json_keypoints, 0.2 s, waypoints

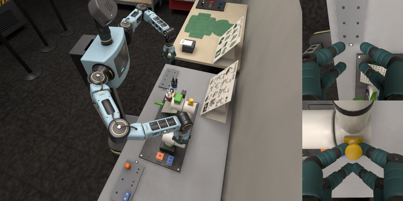R 513 -310 962, 0 1 -100, 99 -16 0, 9, tips 18 -11 130, 19 14 130, -19 5 130, -19 -5 129. L 349 330 1014, 1 0 -100, 99 -16 1, 21, tips 18 19 131, 19 -18 131, -19 -18 131, -19 18 131. Base. Camera 486 -736 1896, -17 58 -80, 98 21 -6
{"right": {"points": [512.9, -311.2, 1082.2, 499.0, -307.5, 962.2, 527.4, -312.2, 962.2], "thumb": [18.3, -10.9, 129.9], "index": [18.6, 14.2, 130.0], "middle": [-18.6, 4.6, 129.7], "ring": [-18.6, -5.1, 129.4]}, "left": {"points": [347.9, 329.9, 1134.2, 368.7, 326.9, 1014.3, 328.5, 333.7, 1014.1], "thumb": [18.2, 18.5, 131.0], "index": [18.6, -18.4, 130.8], "middle": [-18.6, -18.4, 130.9], "ring": [-18.6, 18.3, 131.0]}, "base": [0.0, 0.0, 0.000]}

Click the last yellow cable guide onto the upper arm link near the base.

{"right": {"points": [513.5, -311.6, 1072.9, 503.3, -308.9, 953.0, 523.0, -312.2, 952.9], "thumb": [18.4, 11.2, 117.6], "index": [18.6, -19.8, 108.5], "middle": [-18.6, -26.0, 106.9], "ring": [-18.6, 24.9, 107.6]}, "left": {"points": [349.0, 329.5, 1134.0, 369.6, 326.6, 1014.0, 329.5, 333.3, 1013.9], "thumb": [18.2, 18.5, 131.1], "index": [18.6, -18.8, 130.8], "middle": [-18.6, -17.9, 130.9], "ring": [-18.6, 17.6, 131.3]}}
